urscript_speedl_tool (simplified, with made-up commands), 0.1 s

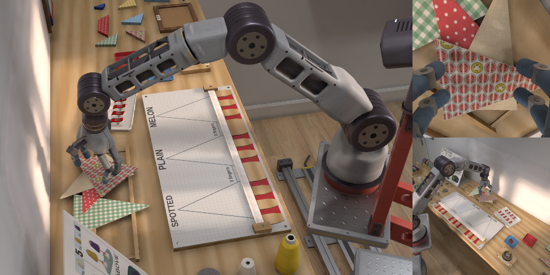R -283 1009 1035, -11 99 6, -83 -13 54, 76, tips 18 -46 146, 18 46 147, -18 46 146, -18 -46 146. Base. Camera 1074, 0 66 75, 100 -1 0

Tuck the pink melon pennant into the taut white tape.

speedl(in_tool([0.000, 0.000, 0.000, 0.00, 0.00, 0.00]), a=5)
rq_move(101)
set_thumb([0.000, 0.000, 0.000])
set_index([0.000, 0.000, 0.000])
set_middle([0.000, 0.000, 0.000])
set_ring([0.000, 0.000, 0.000])
set_base([0.047, -0.116, 0.13])
